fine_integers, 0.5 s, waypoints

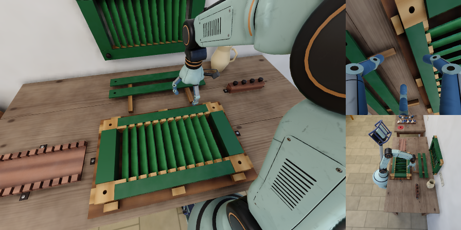R 428 47 90, 0 -1 -100, -63 78 0, 94, tips 0 -56 147, 48 28 146, -47 28 147. Base. Head -11 56. Camera 47 196 517, 55 -11 -83, -19 -98 0
42758,4665,9005,10412,-29624,78,9439,0,-5556,14686,4770,2779,14645,-4728,2777,14651,0,0,0,-1950,9808

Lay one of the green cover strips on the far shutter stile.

56952,13807,8776,19035,-25384,456,9419,0,-5537,14687,4748,2834,14655,-4748,2819,14657,-3,3,0,-1957,9808
